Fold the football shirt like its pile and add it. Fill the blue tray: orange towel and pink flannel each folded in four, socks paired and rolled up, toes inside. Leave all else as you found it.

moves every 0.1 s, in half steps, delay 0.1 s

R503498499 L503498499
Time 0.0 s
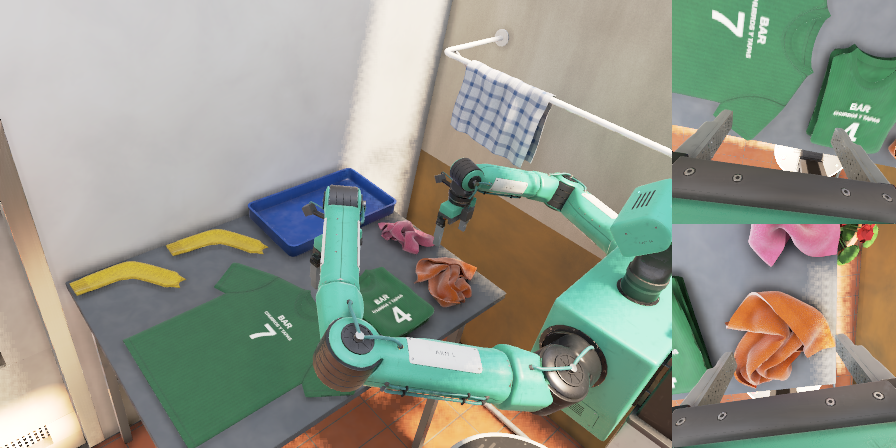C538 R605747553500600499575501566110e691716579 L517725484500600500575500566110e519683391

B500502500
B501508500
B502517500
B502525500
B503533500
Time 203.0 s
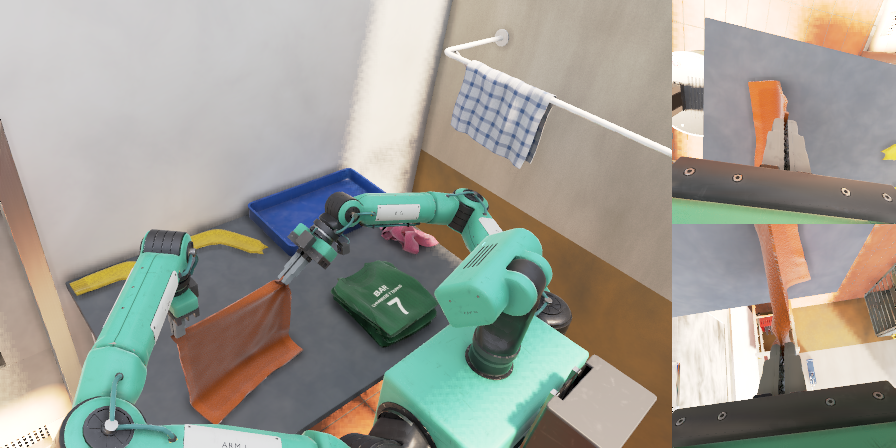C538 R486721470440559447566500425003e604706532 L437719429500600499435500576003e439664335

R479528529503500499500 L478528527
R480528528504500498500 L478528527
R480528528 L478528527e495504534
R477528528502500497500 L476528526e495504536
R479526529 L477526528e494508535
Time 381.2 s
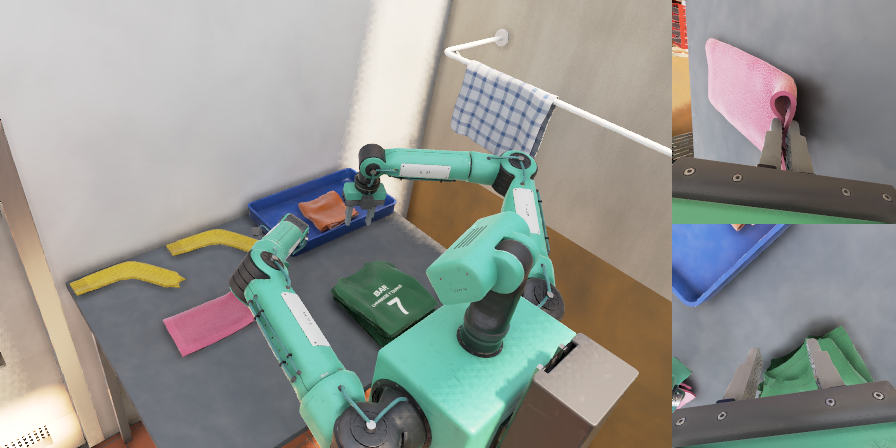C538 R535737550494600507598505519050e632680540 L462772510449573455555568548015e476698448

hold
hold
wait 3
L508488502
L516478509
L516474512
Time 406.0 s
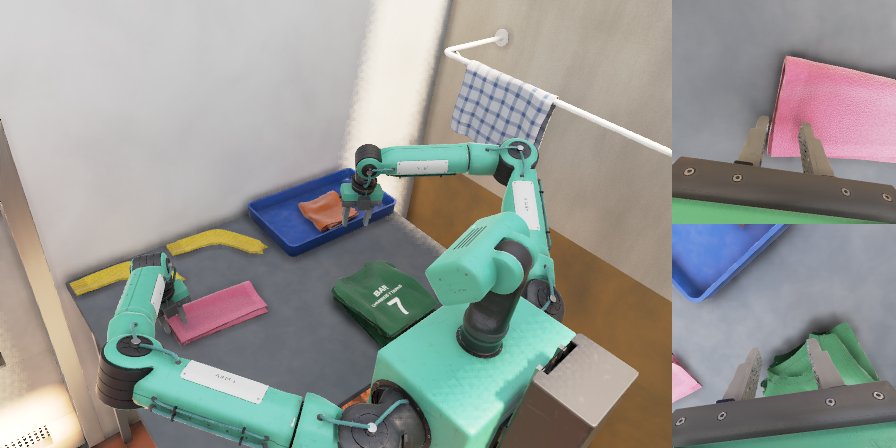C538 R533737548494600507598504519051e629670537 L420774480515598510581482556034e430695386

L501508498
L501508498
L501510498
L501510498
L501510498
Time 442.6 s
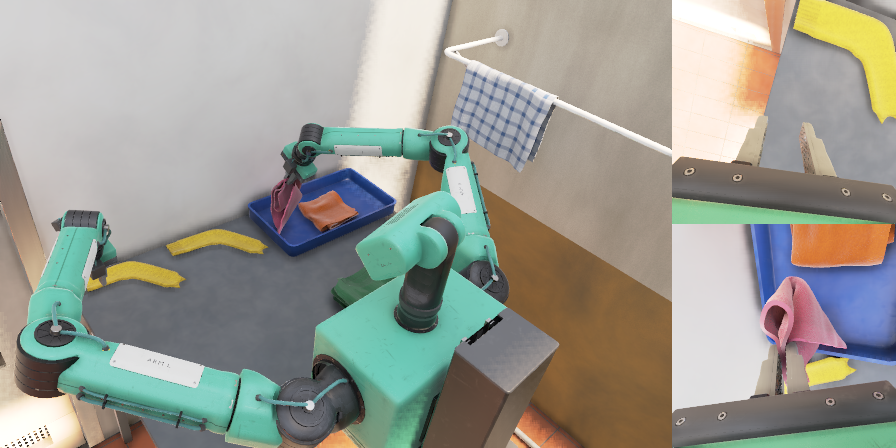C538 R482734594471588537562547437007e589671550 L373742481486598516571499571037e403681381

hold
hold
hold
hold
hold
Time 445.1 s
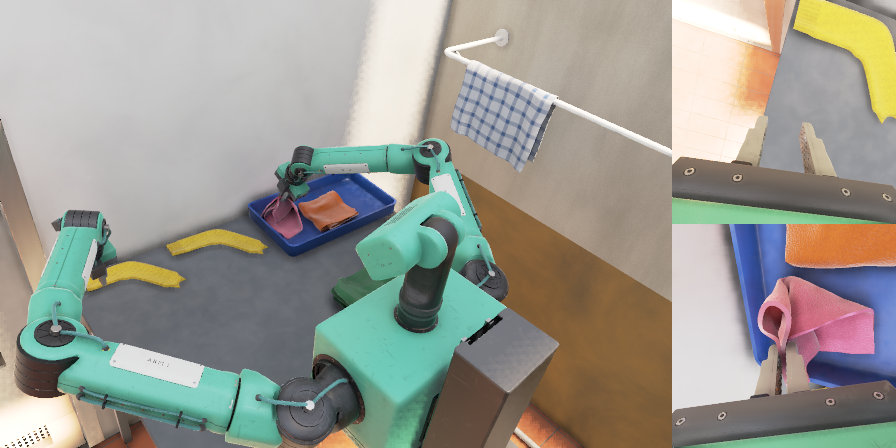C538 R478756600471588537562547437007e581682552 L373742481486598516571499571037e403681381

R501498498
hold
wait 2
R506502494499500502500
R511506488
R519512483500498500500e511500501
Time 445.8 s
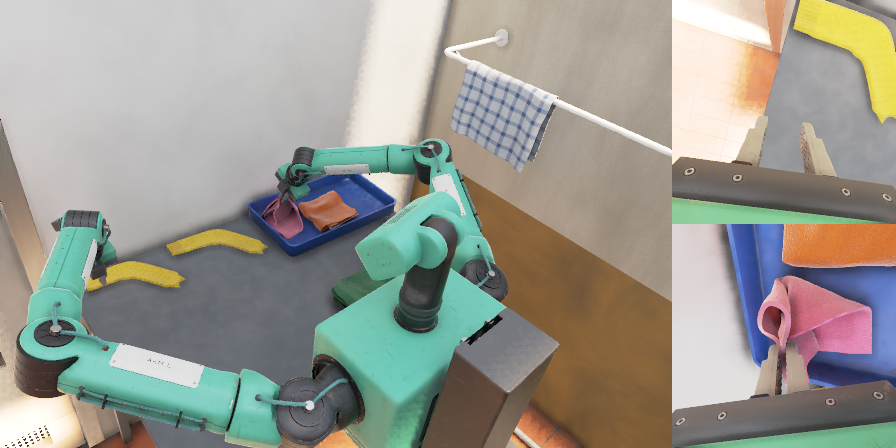C538 R479757599470588536562547437007e582683553 L373742481486598516571499571037e403681381

R522516482500498500500e511500501
R521518480499498502500
R521520480497496501500
R522520482
R519522483500498500500
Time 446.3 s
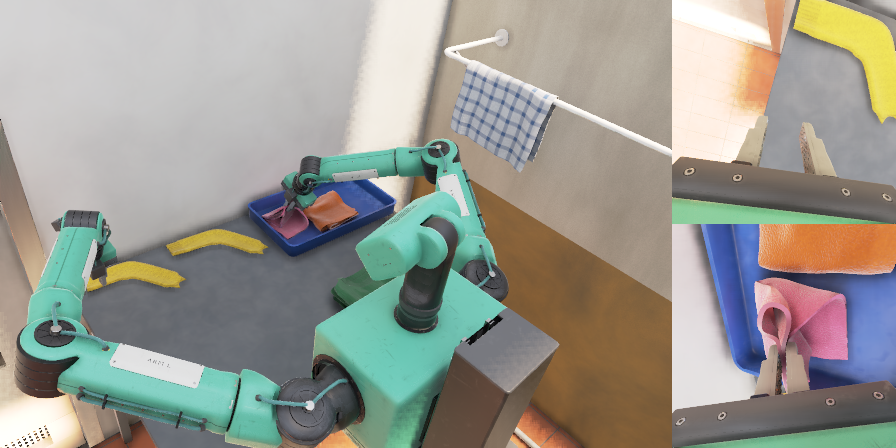C538 R484762594469588535564546439007e588683553 L373742481486598516571499571037e403681381

R520522481502496501500
R520522481
R518522485501498503500
R517522487502498501500
R514522487502498501500
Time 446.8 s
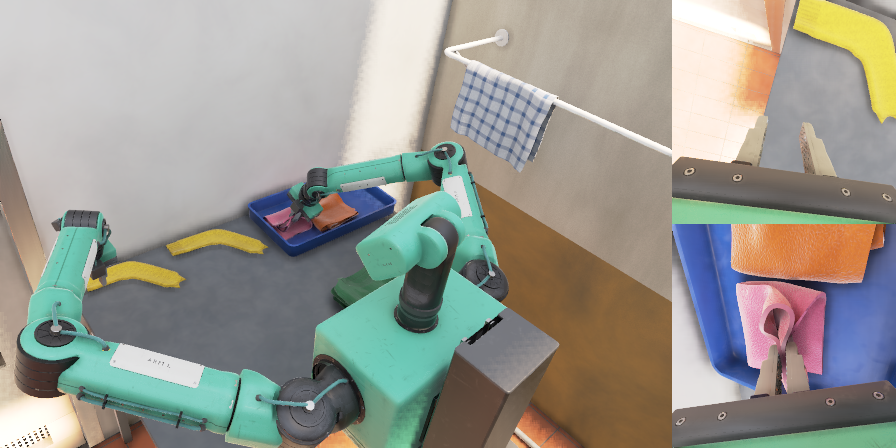C538 R489769590467588535566548442007e592685554 L373742481486598516571499571037e403681381

R510520490
R507518492e504524505
R505512496e504526505
R504506498e501518503
hold
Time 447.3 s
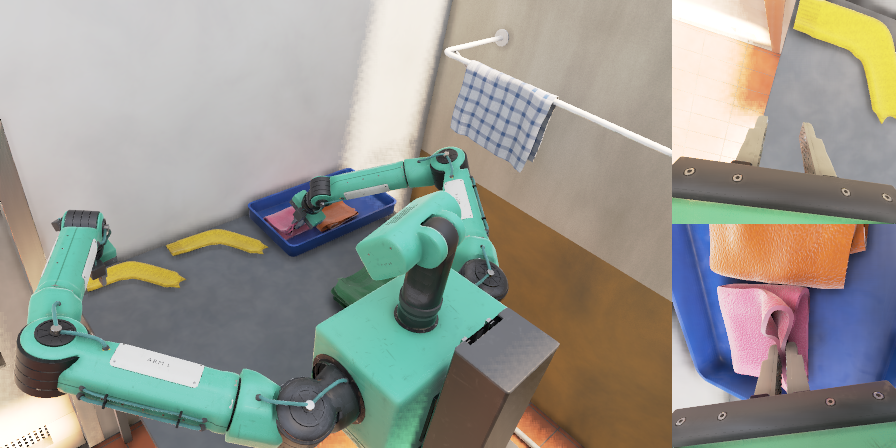C538 R490773588467588535566548442007e594689555 L373742481486598516571499571037e403681381

hold
hold
hold
R503498499500500500514
hold
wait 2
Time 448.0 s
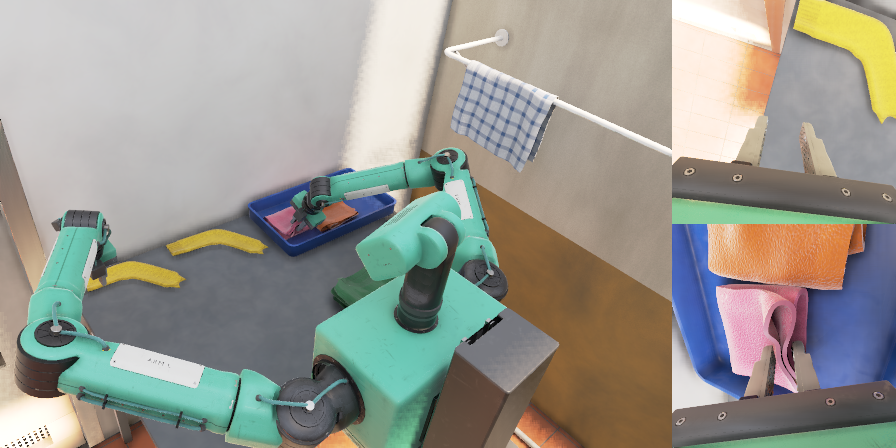C538 R490774588467588535566548442021e595689555 L373742481486598516571499571037e403681381

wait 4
R508486491
R515474481
R520468477
R519470479
R511482488
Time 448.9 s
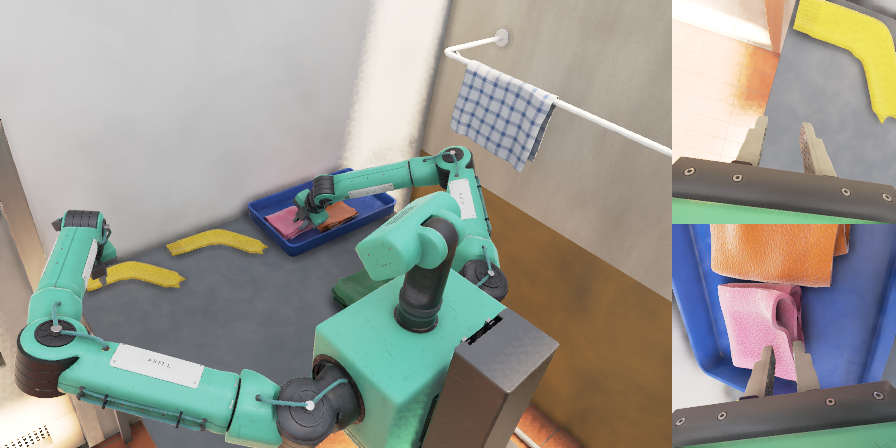C538 R493769585467588535566548442021e598687554 L373742481486598516571499571037e403681381

R503492495
hold
R501498498
R502494497500500500520
R500476491498498499500
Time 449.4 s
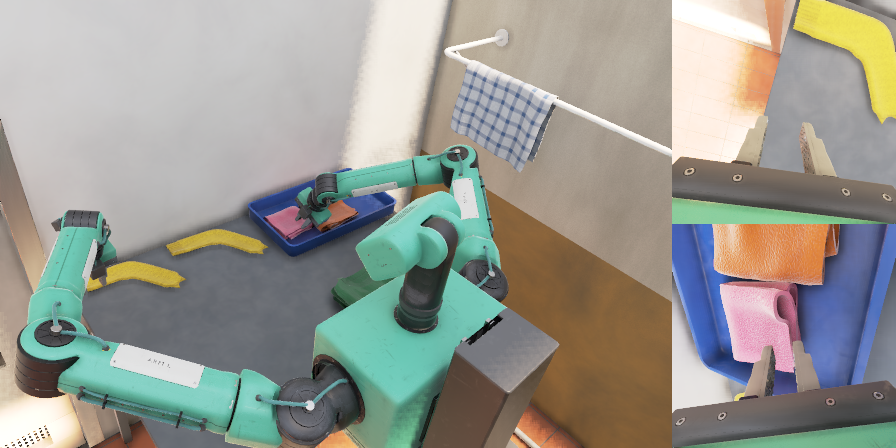C538 R494767584467588535566548442021e600686554 L373742481486598516571499571037e403681381

R497454482495496497500 L500498500
R488436468493496496500 L495498504
R481430461491494495500e479464493 L493498508
R470444460492492493500 L492498509
R459466458492490493500 L490500513502500501500
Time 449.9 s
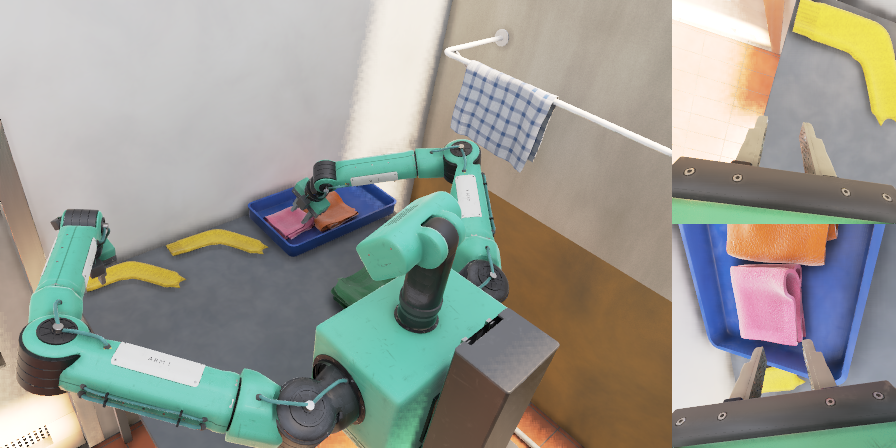C538 R491753577468590529570543443041e597679552 L372742482486598516571499571037e403681383

R449480457492490493500 L486504517502502504500
R442484453492490493500 L484506521504502505500
R433488448494490494500 L482506527504500505500
R428490445494488494500 L479508529504500505500
R425492446494488494500e412496484 L479510529504502505500
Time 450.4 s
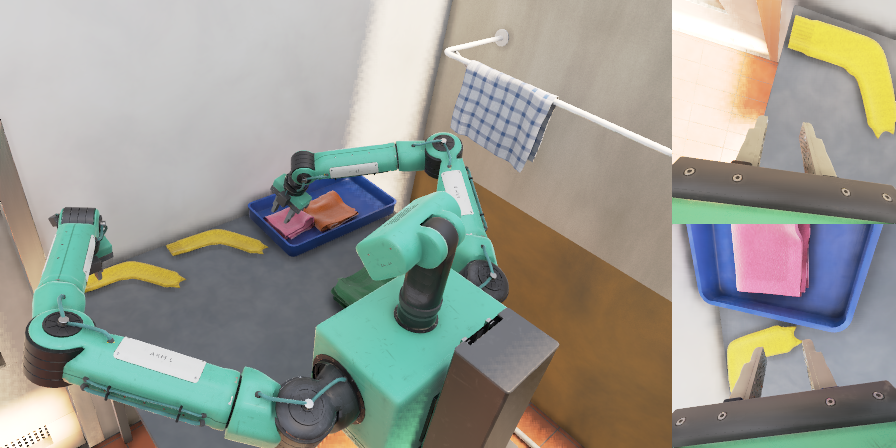C538 R475748564472594520578534447041e580677551 L368744488483597519571499570037e404683389

R425492446494490494500 L479512532504502505500
R427494447496490495500 L480510530504502505500
R429498450496490495500 L481512529504500505500
R428502452498490496500 L482512531504500505500
R430506453499490497500 L482516531504502505500
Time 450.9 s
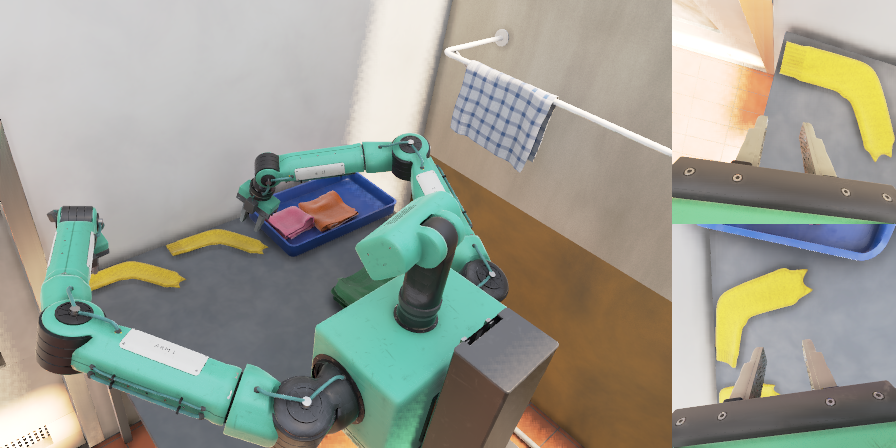C538 R454748550476596512585527454041e557678545 L361748497480595522572499570037e405687398

R429512455499490497500 L480518530504502505500
R430518458499490497500 L481518529504500505500
R430524458499490497500e418528458 L483520530504500505500
R431524459498490499500e420530454 L485520531504500505500
R433528460498490499500 L485522531504500505500
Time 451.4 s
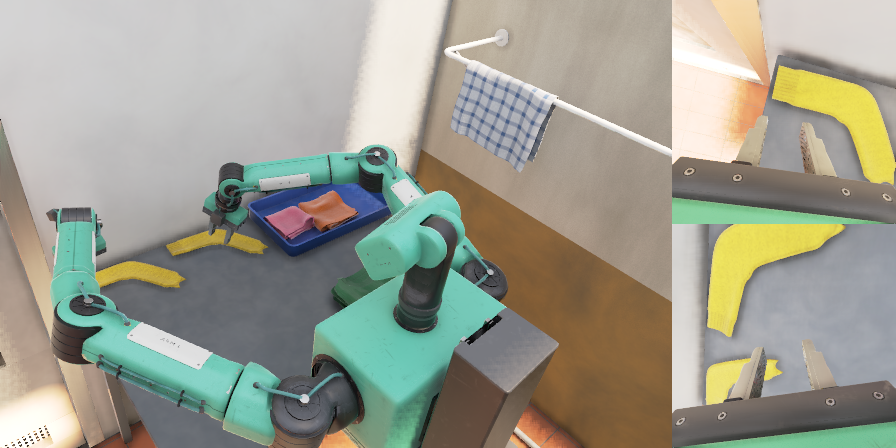C538 R435752539478597509589523461041e540682537 L356753505477594526573499569037e406691405

R435530461499490497500 L486524529504502505500
R439534461499492497500 L487528527504502505500
R444538461499494497500 L489530524504500505500
R454540467501494498500 L493532521
R462540474 L495530518503500502500
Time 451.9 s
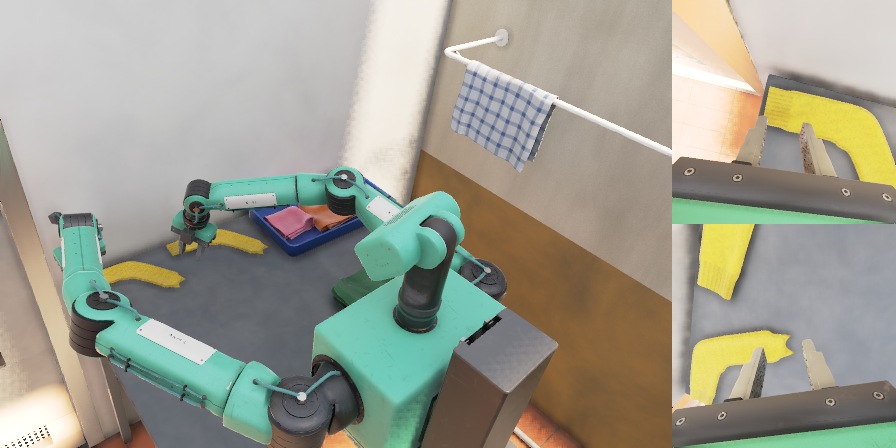C538 R416763527481598506593519469041e518695520 L351762513474592529573499568037e409700416

R474534481500496500500 L499524513
R481524485 L500516509
R493512492 L501506503
hold
R504498500
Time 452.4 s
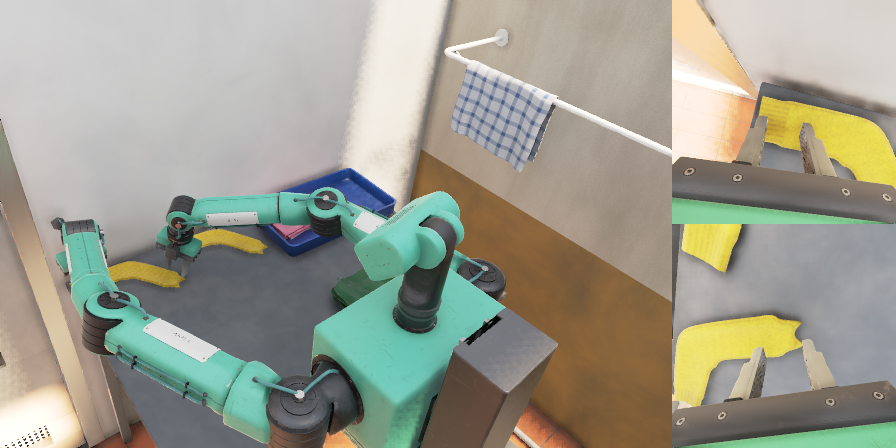C538 R410770523482598505594519471041e513701514 L350768516474592531573498568037e411703418

hold
hold
hold
hold
hold
R507496499
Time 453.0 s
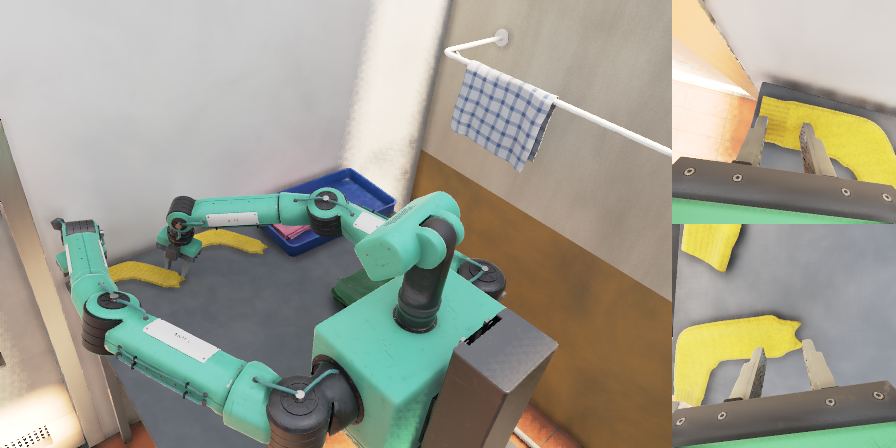C538 R410770523482598505594519471041e513701513 L350768516474591531573498568037e411703418

hold
hold
R503498499
hold
R504500498 L504498500
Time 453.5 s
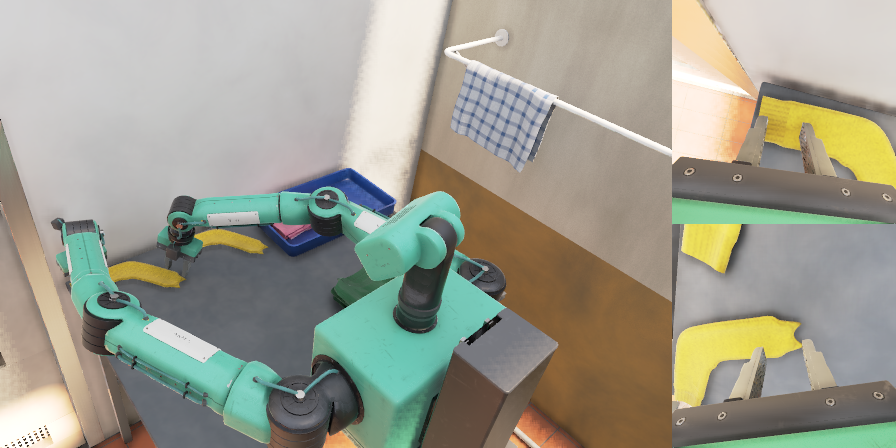C538 R410770523482598505594519471041e513701514 L350768516474591531573498568037e411703418

R504504498 L503502502
R503508495 L502506504
R501508494 L501508505
R503508495 L502506504499500502500
R504508498503498499500 L503506502
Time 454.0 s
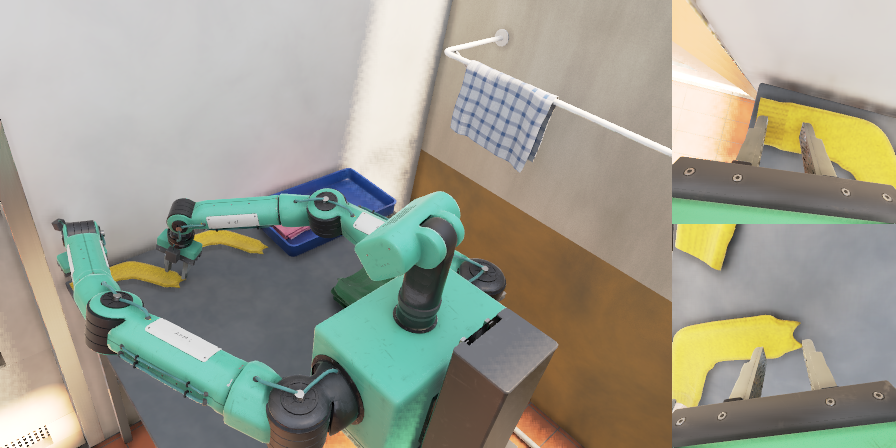C538 R410772522482598505594519471041e512702513 L350770517474592531573498568037e411705420

R504508498 L503506502
R502508497500500500500 L503506502502500501500
R503508499 L504506500
R503508499 L504508498
R504508498 L504508498
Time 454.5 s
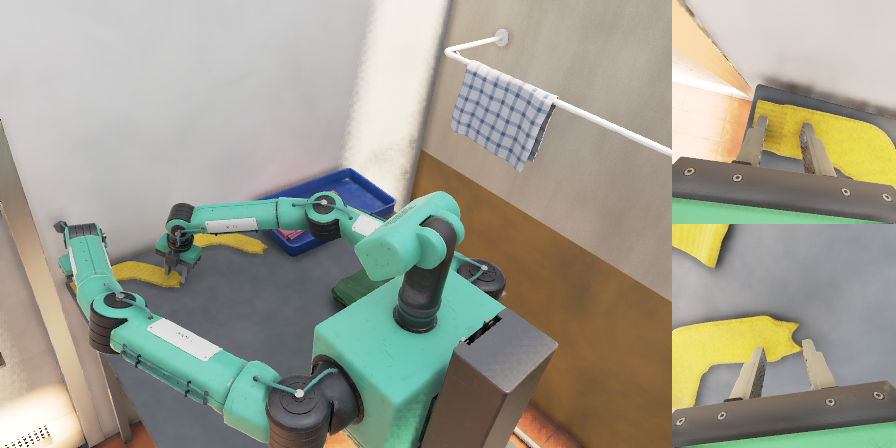C538 R409775522482598506594519472041e512703512 L349772518473591531573499568037e412706421

R504510498 L505508499
R504510500 L505506499
R504508500 L503506499
R504508500 L503508499
R504508500 L504508498
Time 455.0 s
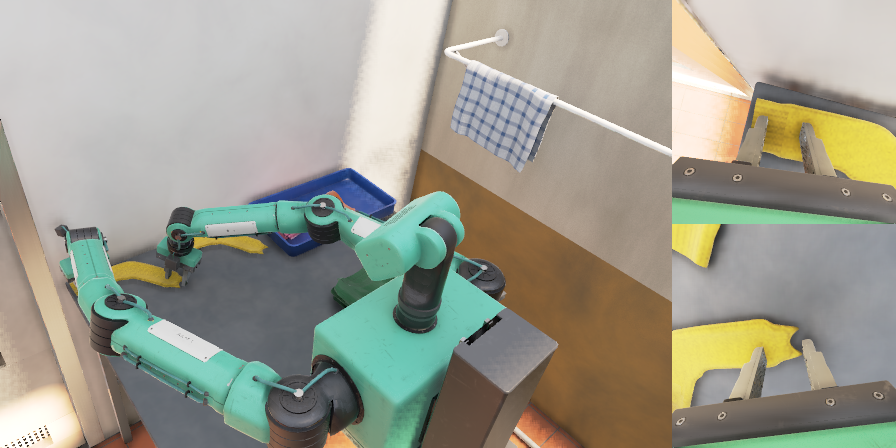C538 R409778522482598506594519472041e511705512 L349775518473591531573499568037e412708422

R504504498
R504500498 L504498498
hold
hold
hold
L503498499
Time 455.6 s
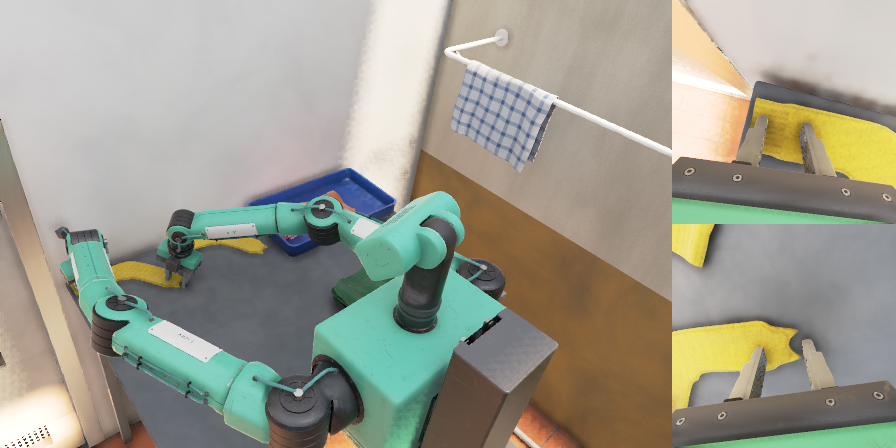C538 R409780522482598506594519472041e511706512 L349777518473591531573499568037e412709422

R503500499 L503500499
R503502499 L504502500
R503504499 L503502499
L502502501
L502504501
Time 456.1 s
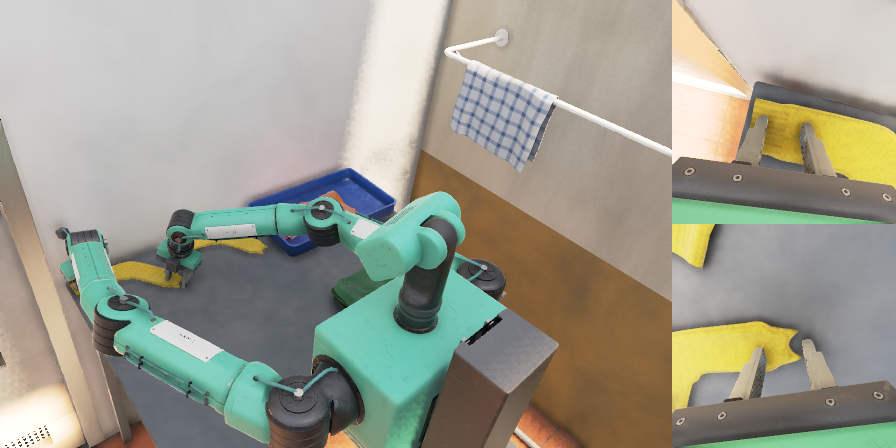C538 R409780522482598506594519472041e511707511 L349777518473591531573499568037e413709423

hold
hold
hold
R503502499500500500482 L504502498500500500490
L503504499500500500490
L503504499500500500494
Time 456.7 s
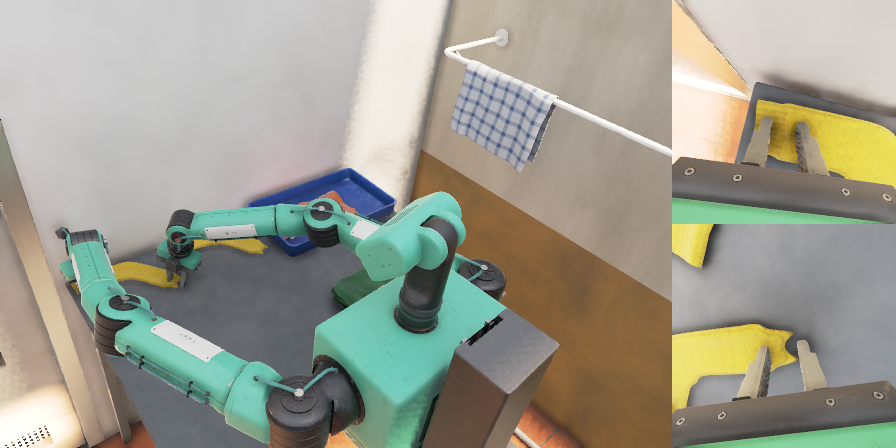C538 R409781522483598506594518472023e511707511 L349777518473591531573498568027e413710423

R504500500
L505502499
R503502499
hold
L503504499
hold
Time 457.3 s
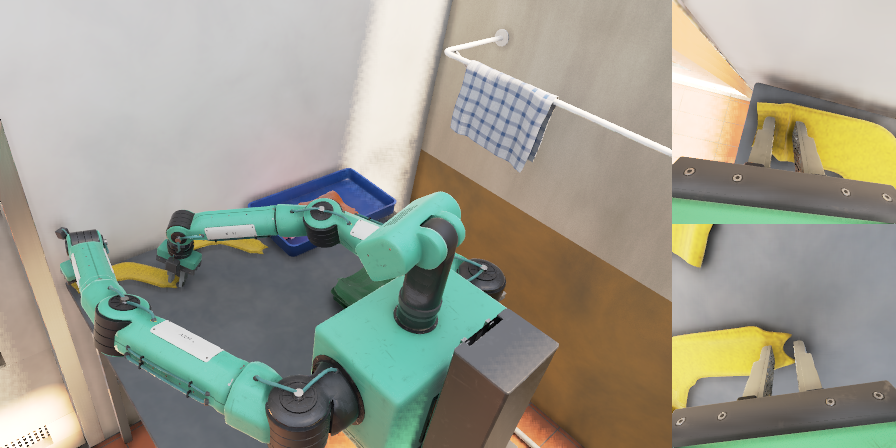C538 R409781522482598506594518472023e511707511 L349777518473591531573498568021e413710423

L505504499
hold
hold
R503502499502500501478 L505504499498500499490
L505504499498500499490
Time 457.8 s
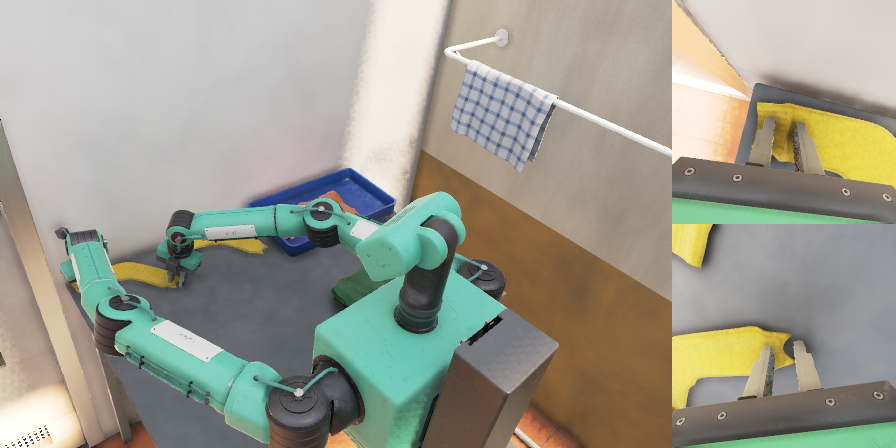C538 R409781522482598506594518472022e511707511 L349777518473591531573498568021e413710423

L504504500500502500494
L504504498500502500495
R503500499 L504504498
hold
R504502500
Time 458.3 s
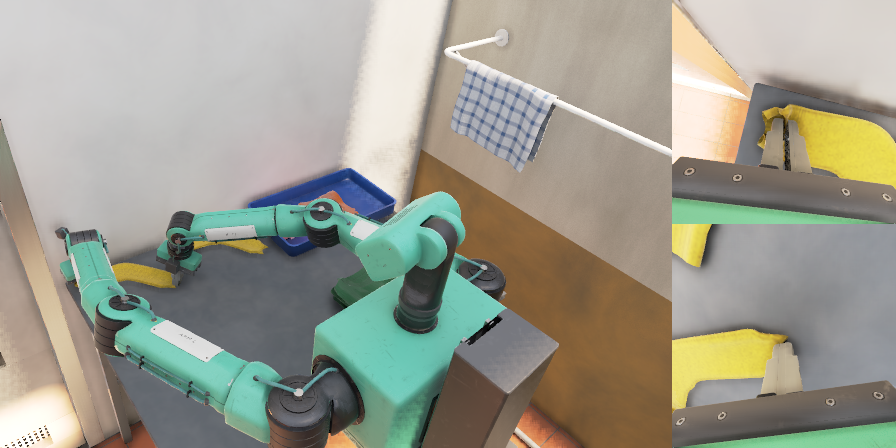C538 R409781522482598507594519472000e511707511 L349777519473591531574498568004e413710423

hold
hold
R503504499
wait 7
R504502500
hold
hold
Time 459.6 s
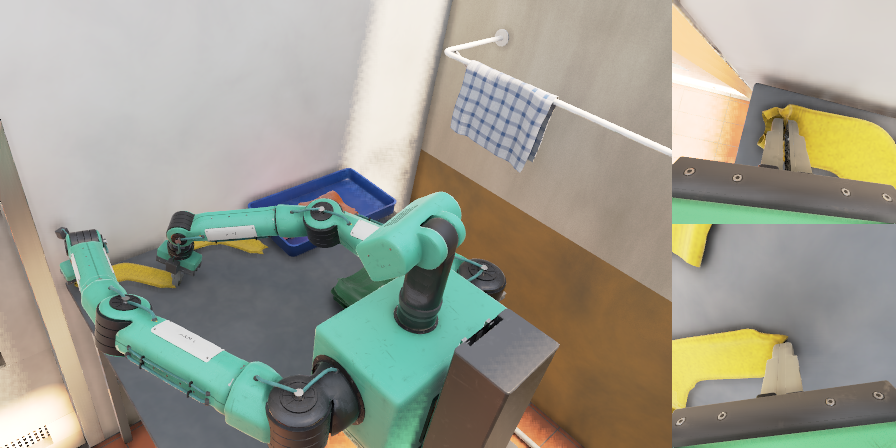C538 R409781522482598506594519472000e511707511 L349777519473591531574498568004e413710424

R503504499
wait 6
R503502499
hold
hold
hold
R503504499
hold
hold
hold
R503502499
hold
hold
R503504499
hold
hold
hold
R503502499
hold
hold
R503504499
hold
hold
hold
R503502499
hold
hold
R503504499
hold
hold
hold
R503494499
R503490499
R503486502
R504486500
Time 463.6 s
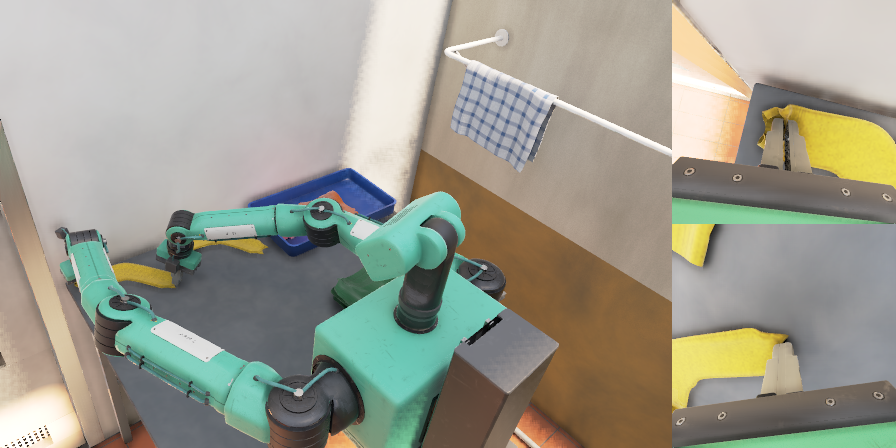C538 R409780522482598506594519472000e511707511 L349777519473591531574498568004e413710423

hold
hold
hold
R499496502498500496536
R494494503497500494500
